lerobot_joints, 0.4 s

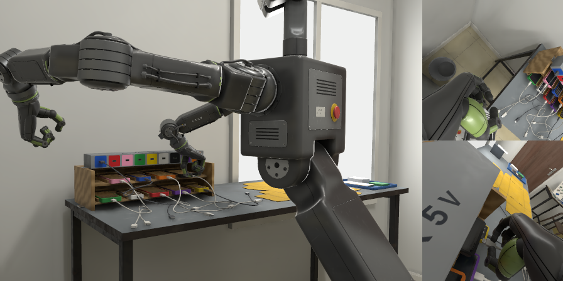R joints 93 9 -121 57 -88 102 -26, 551 -190 85, 0 -5 -100, -33 -94 5, 1, tips 18 35 106, 20 57 108, 7 45 63, -10 43 56, -22 42 51. L joints 114 78 -112 77 -52 77 -120, 472 417 265, -5 -90 -42, -55 -33 77, 6, tips 17 -32 106, 18 -62 108, 6 -43 74, -10 -40 66, -21 -39 59. Torso joints 422. Base. Camera -494 976 303, 63 -77 -5, -77 -64 1
{"right_j1.pos": 93.0, "right_j2.pos": 8.6, "right_j3.pos": -121.3, "right_j4.pos": 56.5, "right_j5.pos": -87.7, "right_j6.pos": 101.6, "right_j7.pos": -26.0, "right_grip.pos": 1, "right_thumb_x.pos": 17.6, "right_thumb_y.pos": 34.8, "right_thumb_z.pos": 106.3, "right_index_x.pos": 19.8, "right_index_y.pos": 57.1, "right_index_z.pos": 108.0, "right_middle_x.pos": 6.5, "right_middle_y.pos": 45.2, "right_middle_z.pos": 62.5, "right_ring_x.pos": -10.1, "right_ring_y.pos": 43.0, "right_ring_z.pos": 55.8, "right_little_x.pos": -22.1, "right_little_y.pos": 42.3, "right_little_z.pos": 50.8, "left_j1.pos": 114.1, "left_j2.pos": 78.5, "left_j3.pos": -111.9, "left_j4.pos": 76.6, "left_j5.pos": -52.4, "left_j6.pos": 76.8, "left_j7.pos": -120.4, "left_grip.pos": 6, "left_thumb_x.pos": 17.3, "left_thumb_y.pos": -32.1, "left_thumb_z.pos": 106.4, "left_index_x.pos": 17.8, "left_index_y.pos": -62.4, "left_index_z.pos": 107.9, "left_middle_x.pos": 6.0, "left_middle_y.pos": -43.3, "left_middle_z.pos": 74.0, "left_ring_x.pos": -9.6, "left_ring_y.pos": -40.4, "left_ring_z.pos": 66.3, "left_little_x.pos": -20.9, "left_little_y.pos": -39.4, "left_little_z.pos": 59.3, "t1.pos": 422.4, "forward.pos": 0.0, "left.pos": 0.0, "turn_left.pos": 0.0}

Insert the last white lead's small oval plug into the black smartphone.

{"right_j1.pos": 92.8, "right_j2.pos": 8.3, "right_j3.pos": -121.4, "right_j4.pos": 55.4, "right_j5.pos": -87.9, "right_j6.pos": 101.5, "right_j7.pos": -26.7, "right_grip.pos": 0, "right_thumb_x.pos": 20.6, "right_thumb_y.pos": 50.8, "right_thumb_z.pos": 97.3, "right_index_x.pos": 21.4, "right_index_y.pos": 41.5, "right_index_z.pos": 97.7, "right_middle_x.pos": 6.6, "right_middle_y.pos": 44.3, "right_middle_z.pos": 63.1, "right_ring_x.pos": -10.2, "right_ring_y.pos": 43.2, "right_ring_z.pos": 55.6, "right_little_x.pos": -21.7, "right_little_y.pos": 42.3, "right_little_z.pos": 50.7, "left_j1.pos": 114.1, "left_j2.pos": 78.5, "left_j3.pos": -111.9, "left_j4.pos": 76.6, "left_j5.pos": -52.4, "left_j6.pos": 76.8, "left_j7.pos": -120.4, "left_grip.pos": 6, "left_thumb_x.pos": 17.1, "left_thumb_y.pos": -31.7, "left_thumb_z.pos": 106.4, "left_index_x.pos": 17.7, "left_index_y.pos": -62.2, "left_index_z.pos": 107.6, "left_middle_x.pos": 5.7, "left_middle_y.pos": -43.8, "left_middle_z.pos": 73.6, "left_ring_x.pos": -9.7, "left_ring_y.pos": -40.4, "left_ring_z.pos": 66.3, "left_little_x.pos": -21.5, "left_little_y.pos": -39.5, "left_little_z.pos": 58.8, "t1.pos": 422.4, "forward.pos": 0.0, "left.pos": 0.0, "turn_left.pos": 0.0}
